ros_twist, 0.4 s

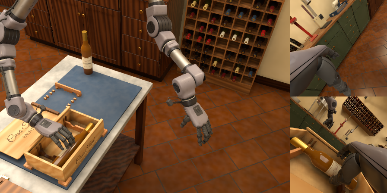R 277 -409 88, 46 18 -87, 77 39 49, 68, tips 16 5 125, 24 89 126, 5 89 125, -14 88 122, -36 87 110. L 617 14 160, 0 0 -100, -100 0 0, 96, tips 15 12 123, 26 -105 124, 5 -106 125, -16 -106 122, -40 -102 103. Base. Camera 1089 -697 1115, -55 50 -68, 64 77 5

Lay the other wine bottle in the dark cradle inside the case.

right_twist: {linear: {x: -0.034, y: 0.025, z: 0.131}, angular: {x: 0.16, y: 0.16, z: 0.08}}
right_gripper: {position: 0.091}
right_thumb: {thumb_x: 0.001, thumb_y: -0.021, thumb_z: 0.000}
right_index: {index_x: 0.002, index_y: 0.017, index_z: 0.000}
right_middle: {middle_x: 0.000, middle_y: 0.016, middle_z: 0.001}
right_ring: {ring_x: -0.002, ring_y: 0.020, ring_z: 0.000}
right_little: {little_x: -0.005, little_y: 0.020, little_z: -0.008}
left_twist: {linear: {x: 0.000, y: 0.000, z: 0.000}, angular: {x: 0.00, y: 0.00, z: 0.00}}
left_gripper: {position: 0.096}
left_thumb: {thumb_x: 0.000, thumb_y: 0.000, thumb_z: 0.000}
left_index: {index_x: 0.000, index_y: 0.000, index_z: 0.000}
left_middle: {middle_x: 0.000, middle_y: 0.000, middle_z: 0.000}
left_ring: {ring_x: 0.000, ring_y: 0.000, ring_z: 0.000}
left_little: {little_x: 0.000, little_y: 0.000, little_z: 0.000}
cmd_vel: {linear: {x: 0.000, y: 0.000}, angular: {z: 0.000}}
